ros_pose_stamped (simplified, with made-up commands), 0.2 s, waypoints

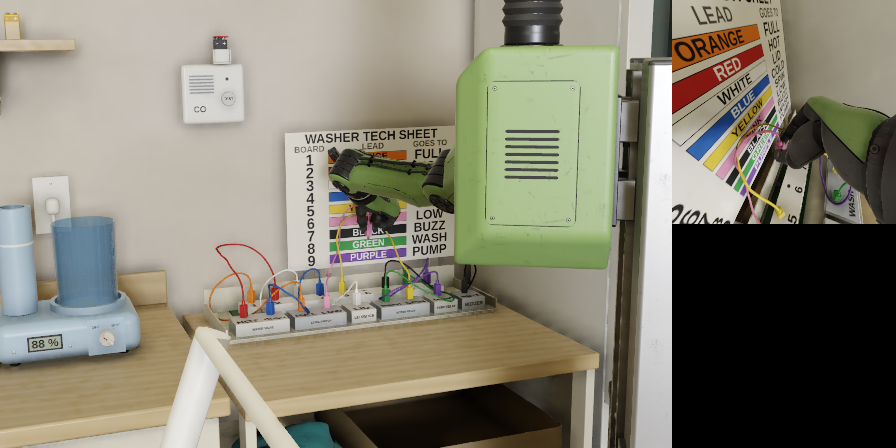R 396 -811 174, 38 -51 -77, -81 -59 -1, 2, tips 15 35 124, 16 59 125, 6 44 67, -10 41 60. Base. Camera 28 1054 542, 23 -96 -19, -97 -23 -1
pose: {position: {x: 0.3962, y: -0.8113, z: 0.1742}, orientation: {x: 0.838, y: -0.427, z: 0.305, w: 0.149}}
gripper: {position: 0.0015}
thumb: {thumb_x: 0.0151, thumb_y: 0.0350, thumb_z: 0.1239}
index: {index_x: 0.0161, index_y: 0.0592, index_z: 0.1251}
middle: {middle_x: 0.0063, middle_y: 0.0438, middle_z: 0.0667}
ring: {ring_x: -0.0103, ring_y: 0.0412, ring_z: 0.0599}
base: {forward: 0.0000, left: 0.0000, turn_left: 0.000}

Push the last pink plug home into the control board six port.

pose: {position: {x: 0.3963, y: -0.8116, z: 0.1709}, orientation: {x: 0.839, y: -0.426, z: 0.305, w: 0.147}}
gripper: {position: 0.0000}
thumb: {thumb_x: 0.0158, thumb_y: 0.0407, thumb_z: 0.1226}
index: {index_x: 0.0167, index_y: 0.0537, index_z: 0.1238}
middle: {middle_x: 0.0062, middle_y: 0.0437, middle_z: 0.0673}
ring: {ring_x: -0.0102, ring_y: 0.0413, ring_z: 0.0599}
